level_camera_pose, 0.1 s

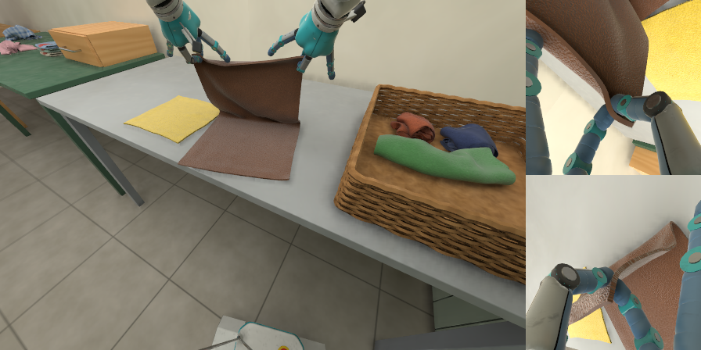R 92 138 509, -16 75 64, -28 59 -76, 0, tips 0 -8 121, 83 0 119, 0 2 117, -75 0 122. L -167 136 567, 12 79 60, -18 62 -77, 0, tips 0 6 120, 76 0 122, 0 -5 120, -84 0 118. Base. Head 13 46. Camera 339, 0 72 70, 100 0 0
R523534377484575564472559424000t500500500i500500500m500500500r500500500 L458534392512579560482562423000t500500500i500500500m500500500r500500500 B500500500 E500500

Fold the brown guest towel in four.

R522539374487575564473560425000t500519486i503500498m500480483 L457539389t500481486i501500499m500527477
